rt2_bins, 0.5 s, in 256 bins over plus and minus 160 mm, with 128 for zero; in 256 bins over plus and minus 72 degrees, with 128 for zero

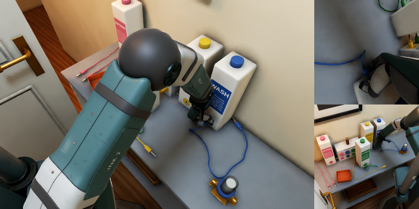R 543 279 32, 61 -30 -74, -46 63 -63, 3, tips 19 34 106, 19 58 108, 6 45 63. Base. Camera 234 -94 760, 16 58 -80, 96 -27 -1

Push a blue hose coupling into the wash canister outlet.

0 128 128 128 128 128 128 255 128 128 128 128 129 129 128 128 128 128 128 128
